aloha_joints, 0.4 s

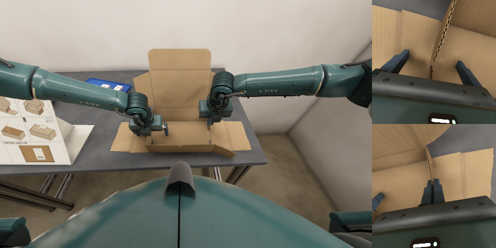R joints 92 34 -106 106 -105 72 -104, 473 -116 62, 23 0 -97, 0 -100 1, 3. L joints 100 30 -126 108 -107 56 -96, 456 128 17, 25 -1 -97, -2 -100 0, 110. Torso joints 410. Base. Head -2 50. Camera 103 -3 484, 65 -2 -76, -3 -100 0
[1.753, 0.530, -2.191, 1.892, -1.871, 0.973, -1.684, 1.00, 1.609, 0.586, -1.848, 1.843, -1.841, 1.257, -1.823, 0.03, 0.410, 0.000, 0.000, 0.000, -0.033, 0.866]

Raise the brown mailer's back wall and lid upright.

[1.737, 0.532, -2.199, 1.885, -1.895, 0.960, -1.658, 1.00, 1.596, 0.581, -1.860, 1.853, -1.865, 1.247, -1.812, 0.04, 0.408, 0.000, 0.000, 0.000, -0.033, 0.866]
